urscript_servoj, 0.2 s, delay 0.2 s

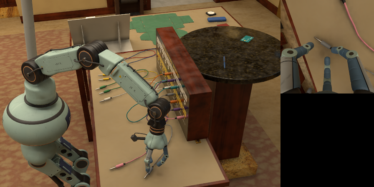R joints 42 54 64 -11 57 -86, 426 -480 41, -15 -19 -97, 63 74 -24, 45, tips 0 -49 147, 18 10 147, -18 11 147. Torso joints 278. Base. Camera 242 -1416 1085, 12 80 -58, 98 -18 -4
servoj([0.7299, 0.9358, 1.1103, -0.1846, 0.9872, -1.4923])
rq_move(175)
set_thumb([0.000, -0.049, 0.147])
set_index([0.018, 0.010, 0.147])
set_middle([-0.018, 0.011, 0.147])
set_torso([0.278])
set_base([0.000, 0.000, 0.0000])

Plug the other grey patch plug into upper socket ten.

servoj([0.7504, 0.9624, 1.1415, -0.2087, 0.9386, -1.4777])
